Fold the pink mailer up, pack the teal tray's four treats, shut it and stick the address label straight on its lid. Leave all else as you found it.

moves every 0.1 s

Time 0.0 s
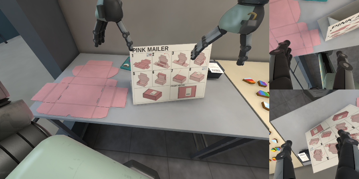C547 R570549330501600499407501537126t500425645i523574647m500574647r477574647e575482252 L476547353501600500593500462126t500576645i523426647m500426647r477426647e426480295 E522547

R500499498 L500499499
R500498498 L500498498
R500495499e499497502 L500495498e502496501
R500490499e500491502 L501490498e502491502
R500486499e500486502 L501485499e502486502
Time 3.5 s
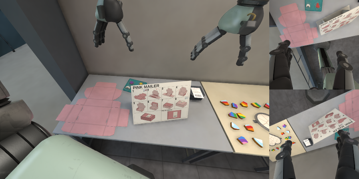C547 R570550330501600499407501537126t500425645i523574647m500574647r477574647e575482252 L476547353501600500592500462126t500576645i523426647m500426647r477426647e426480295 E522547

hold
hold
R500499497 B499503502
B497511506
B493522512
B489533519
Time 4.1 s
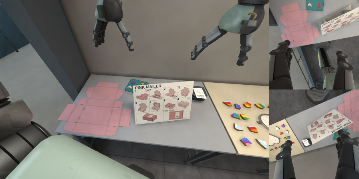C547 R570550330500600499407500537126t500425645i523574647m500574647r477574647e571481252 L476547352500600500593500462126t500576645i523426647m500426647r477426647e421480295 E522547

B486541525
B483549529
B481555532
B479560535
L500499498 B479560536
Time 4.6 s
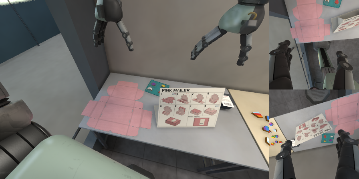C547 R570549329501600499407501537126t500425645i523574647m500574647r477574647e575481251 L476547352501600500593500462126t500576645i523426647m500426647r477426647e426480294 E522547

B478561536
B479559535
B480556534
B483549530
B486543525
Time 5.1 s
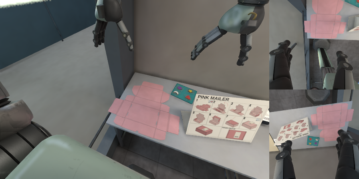C547 R570549329501600499407501537126t500425645i523574647m500574647r477574647e573481252 L476547352501600500593499462126t500576645i523426647m500426647r477426647e423480294 E522547

B489534520
B492524514
B496513508
hold
hold
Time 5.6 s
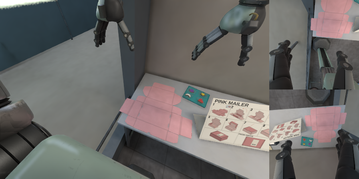C547 R571549329501600499407501537126t500425645i523574647m500574647r477574647e576482251 L477547352501600500593499462126t500576645i523426647m500426647r477426647e428480295 E522547

hold
hold
hold
R497499498 L497499498 E499501
E484513
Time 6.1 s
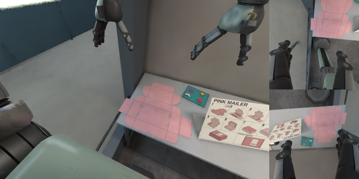C547 R570549329501600499407501537126t500425645i523574647m500574647r477574647e574481251 L476547352501600500593500462126t500576645i523426647m500426647r477426647e426480295 E522547

E459533
E436552
E431557
E448543
hold
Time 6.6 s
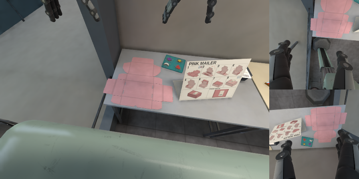C560 R539545349501600499401501511126t500425645i523574647m500574647r477574647e565476275 L442542345500600500599500489126t500576645i523426647m500426647r477426647e410475276 E507560

hold
hold
hold
hold
hold
R503513503500493497500t500501500i500499500m500499500r500499500 L501514505502494498500t500499500i500501500m500501500r500501500e491507506
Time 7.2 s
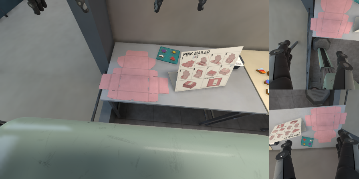C562 R534544351501600500400501505126t500425645i523574647m500574647r477574647e563476278 L438541344501600501600499494126t500576645i523426647m500426647r477426647e408474273 E504562

R505527508501486494500t500504500i500496500m500496500r500496500 L500528512503489497500t500495500i500505500m500505500r500505500
R505533511501484492500t500508500i500492500m500492500r500492500 L499535515504487496500t500492500i500508500m500508500r500508500
R504533511501484492500t500510500i500490500m500490500r500490500 L499535516504487495500t500490500i500510500m500510500r500510500
R505532509501484492500t500510500i500490500m500490500r500490500 L500533514504487495500t500490500i500510500m500510500r500510500
R506531508501484493500t500508500i500490500m500490500r500490500 L501532513504487496500t500491500i500510500m500510500r500510500
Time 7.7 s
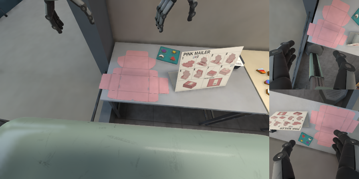C562 R537562357515599503404516476107t500436646i523561647m500561647r477561647e561480283 L438560352508599508598491518107t500564645i523439647m500439647r477439647e396485279 E504562

R507531508502483493500t500507499i500489499m500489499r500489499e499512515 L502532512505486496500t500493500i500511500m500511500r500511500
R508531509502483493500t500506499i500491499m500491499r500491499e500514516 L502532513505486496500t500494500i500509500m500509500r500509500e482525514
R507532509501484493500t500506500i500496500m500496500r500496500e499515516 L502533514504487495500t500494500i500504500m500504500r500504500e482531517
R506532510501484493500t500507500i500497500m500497500r500497500e499517518 L501534514504487495500t500493500i500503500m500503500r500503500e485530516
R506532510501484492500t500503501i500495501m500495501r500495501e498517516 L501533514504487496500t500498500i500503500m500503500r500503500e488528514
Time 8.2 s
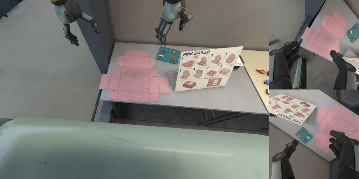C562 R541580363526596511419528448089t500444645i523551647m500551647r477551647e561487291 L438579361513598518589481541089t500555646i523448647m500448647r477448647e386499286 E504562

R507532509501484492500t500498500i500499500m500499500r500499500e499518516 L501533514504487496500t500503499i500501500m500501500r500501500e489530514
R507531508501484493500t500500499e501519517 L501532513505487496500t500500499i500501500m500501500r500501500e491527513
R507532508501484493500t500502500i500501500m500501500r500501500e503521517 L502533513505486496500t500496500e493524511
R507532509502484493500t500512500i500495500m500495500r500495500e502522517 L503532513504487496500t500488500i500505500m500505500r500505500e494527512
R507532509502484493500t500503500i500501500m500501500r500501500e503524516 L502533514504487496500t500498500i500500499m500500499r500500499e495528512
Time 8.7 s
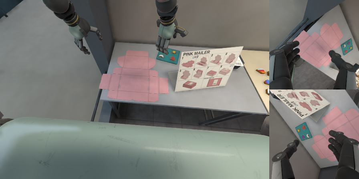C562 R544598369534591522443539427082t500449646i523548647m500548647r477548647e562497300 L438597369514595528574471560082t500551645i523451647m500451647r477451647e381514292 E504562

R507532509501484493500i500501500m500501500r500501500e503525516 L501533514504487495500t500499500i500499500m500499500r500499500
R507532509501484492500e500523514 L501533514504487495500
R507531509501484492500e502525514 L501532514504487496500
R507532508501483493500e507530515 L502533513505486496500
R508532509501484493500e511533514 L502532514505487496500
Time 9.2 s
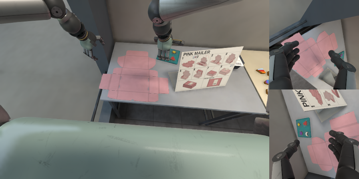C562 R547615374538586534474546415085t500448645i523550647m500550647r477550647e565510307 L439616378513591539554461574085t500552645i523449647m500449647r477449647e381525297 E504562

R508532509502484493500e511534513 L502532514504487496500
R507532509502484493500e511536512 L502533514504487496500
R506532509501483493500e512534509 L501533513504487496500
R507532509501483492500e513535507 L501533513504486495500
R507532509501484492500e513538506 L502533514505486495500
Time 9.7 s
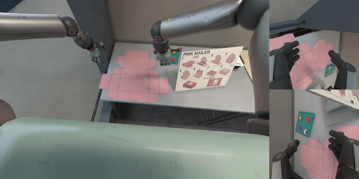C562 R550631380537580547504549413085t500448645i523550647m500550647r477550647e571528312 L439632385510588547533453582085t500552645i523449647m500449647r477449647e384535303 E504562

R508532509501484493500e515537504 L502532514505487496500
R508532509501484493500e516536501 L502532514504487496500
R508531509501484493500e516534498 L502532514504487496500
R507530508501484494500e516531498 L502531513504488496500
R505518505501490496500e510520498 L501518508503492498500
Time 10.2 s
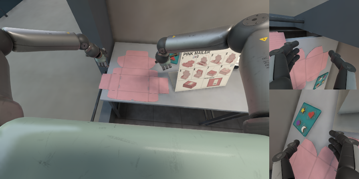C562 R554650386532575558538546420085t500448645i523550647m500550647r477550647e579545313 L439652394504583555507445583085t500552645i523449647m500449647r477449647e390547309 E504562

Re503508500
hold
L500500497
hold
hold
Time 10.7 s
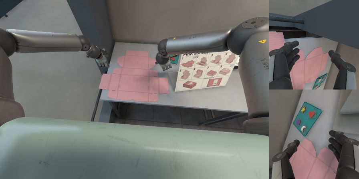C562 R553650386531574559539547421085t500448645i523550647m500550647r477550647e581548313 L439652395503583556506444583085t500552645i523449647m500449647r477449647e391549310 E504562

hold
hold
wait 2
R501499498 L501498498
L501497498
hold
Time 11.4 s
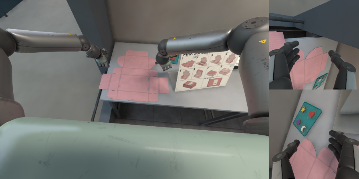C562 R553650386531574559539547421085t500448645i523550647m500550647r477550647e581548312 L439652394503583556506444583085t500552645i523449647m500449647r477449647e391549310 E504562

R501498499
hold
hold
R500514497 L500513497
R498529496e498528500 L499528496
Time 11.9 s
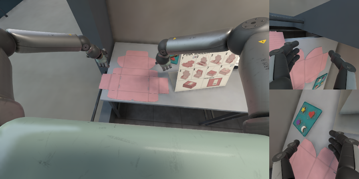C562 R553650386531574559539547421085t500448645i523550647m500550647r477550647e580549313 L439652395504583556506444583085t500552645i523449647m500449647r477449647e391550310 E504562

R498535496e496533499 L498535496
R499532496 L498531497
R499523496 L498522496
R499513498 L499512497
R500508499 L500508498
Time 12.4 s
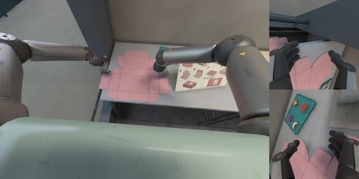C562 R552666384531574559539547421085t500448645i523550647m500550647r477550647e578560312 L438668393503583556506444583085t500552645i523449647m500449647r477449647e394558310 E504562

R501508498 L501508499
hold
hold
L500502499500500500500
Lr500498500
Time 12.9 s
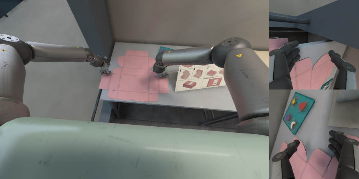C562 R552669385531574559539547421085t500448645i523550647m500550647r477550647e577562312 L438670393504583555506445583083t500552645i523449647m500451647r477451647e395560311 E504562

Lm500498500
Lr500497500
Lm500497500
hold
Lr500496500
R500502500 Lm500497500
R500503500 Lm500496500
R500503499 Lr500496500
Lr500495500
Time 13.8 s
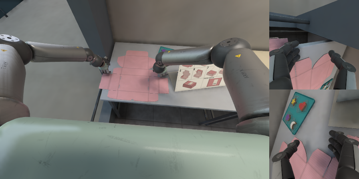C562 R552669385531575559539546420085t500448645i523550647m500550647r477549646e577562313 L438670393504583555506444583084t500552645i523449647m500450647r477451647e395560312 E504562

Rr500502500 Lm500496500
hold
R500502499r500503500 Lr500495500
Lm500496500
hold
Rr500504501 Lm500495500r500494500
R500502498
R499501493 L500502493
R499500486501500500500 L499501485e490504493
R499500474r500506500 L499501473e483506488
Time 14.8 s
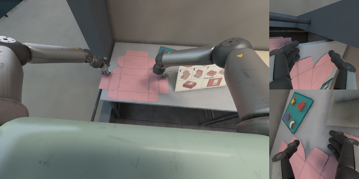C562 R552669382531574559539547421085t500448645i523550647m500550647r477548647e578562312 L438670391504583556506444583084t500552645i523449647m500450647r477450647e392560310 E504562

R500500463 L499501464
R500500458r500507499 L500501459500501500500
R500501458r500507499 L500501459r500494499
R501501460 L500501460
R501502462500501500500 L500501462
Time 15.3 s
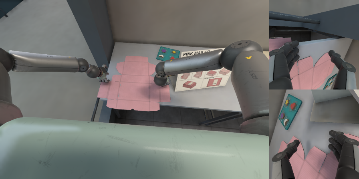C562 R552669363531574560539547421085t500448645i523550647m500550647r477550647e585563310 L438670372504583556506444583085t500552645i523449647m500449647r477448647e382560302 E504562

R501502464 L501501464
R500501466r500506499 L501501467r500496500e487507486
R500501474 L500501474r500497500e489508487
R500500482 L499500481e492504491
R500496493 L500496492m500497500e497500497
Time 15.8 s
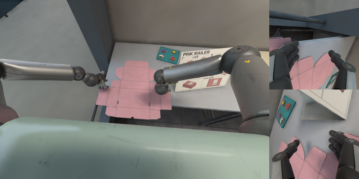C562 R552669348531574559539547421085t500448645i523550647m500550647r477552646e587566309 L438670357504583555506445583086t500552645i523449647m500448647r477448646e376562296 E504562

R501490501 L501490501r500498500e499495501
R501480501r500501500 L501479502m500501500r500501500
R501474497r500496501 L500474497m500503500r500503500
R500481496 L500481496
L500492498
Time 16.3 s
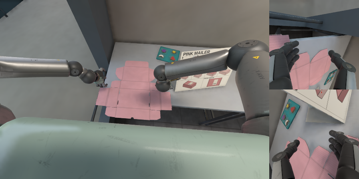C562 R552660348531574559539547421085t500448645i523550647m500550647r477552647e588562309 L437661357504583555506444583085t500552645i523449647m500449647r477448646e373558294 E504562

Rr500498500
Lr500501500
L501500499
hold
hold
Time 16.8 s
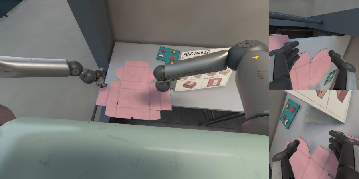C562 R552660348532574559538547421085t500448645i523550647m500550647r477551647e588562309 L437661357504583555507444583085t500552645i523449647m500449647r477449646e373558293 E504562

hold
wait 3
R501500498 L501500500
hold
hold
hold
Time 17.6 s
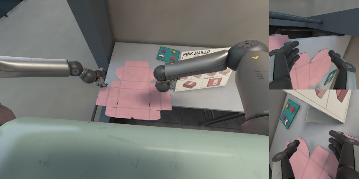C562 R552661348532574559539547421085t500448645i523550647m500550647r477551647e588562309 L438661357504583555507445583085t500552645i523449647m500449647r477449646e373558294 E504562

R487500482498502505500e486489507 L515500494495500500500
R474501465497504510500e472480513 L529502489490500501500
R469501459496504512500e468480511 L535502487488500502500
R470502458495505512500e471486508 L534502487488499502500
R470502458495505512500e472490506 L534502487488499501500
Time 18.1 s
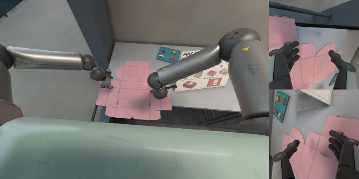C562 R540662332522582553526548416085t500448645i523550647m500550647r477551647e576555314 L451663352503591541507459591085t500552645i523449647m500449647r477449646e386558305 E504562

R470503458496505511500e470492507 L534503487488499501500
R470502459496504511500e474498504 L534503488488499501500
R470502459496504512500e476500503 L534503488488500501500
R470503458495505512500e473500502 L534503487487500501500
R470502458495505512500e475504500 L534502489488500501500
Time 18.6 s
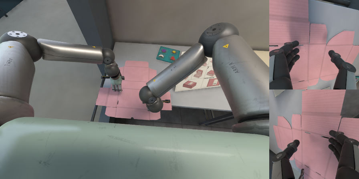C562 R523663309508589545508544411085t500448645i523550647m500550647r477551647e559553316 L469665346502598519507481598085t500552645i523449647m500449647r477449646e405560316 E504562

R470503458496505512500e477511500 L530508489490500501500
R469503458496504512500e470508498 L524512491492499501500
R471507460496504511500e469510497 L513516494495499501500
R474513464496504510500e481521495 L505519497498500500500
R483525477497503507500e503533495 L500515499
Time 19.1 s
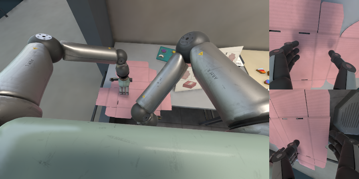C562 R507667288492592538492537407085t500448645i523550647m500550647r477551647e544560314 L480673342500600506506494600085t500552645i523449647m500449647r477449646e418565320 E504562

R492536491e516537495 L500509499
R499538504e531534496 L501506500
R502532512500500501500e542528494 L501506500
R503517521e546515496 L501508499m500501500
R503504526t500501500e542505497 L500510499i500501500m500502500
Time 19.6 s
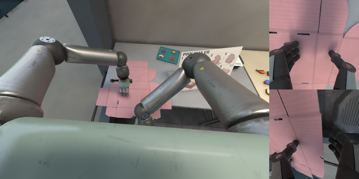C562 R505683291490592538489537408086t500446645i523550647m500550647r477551647e558577312 L479676343500600506506494600085t500552645i523449646m500449646r477450646e418567320 E504562

R502503521e529500499
hold
Rt500501501 Lm500500501r500498501
Rt500501501 Li500500501
R500501503 L501509498r500497501
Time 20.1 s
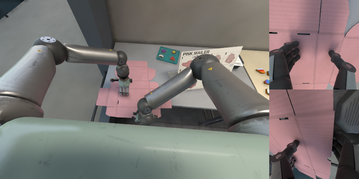C562 R505683296490592539489538408085t500448644i523550647m500550647r477551647e564578312 L479676343500600504506496600084t500552645i523450646m500450646r477451646e419567321 E504562

R501491504t500501501 L501512498m500500501
R501479505497500500500 L501515498
R500471504495499499500 L501516497r500497502
R499469504493499497500 Lm500500502r500497502
R499470508492499496500t500499500r500498500 L500515497i500501502
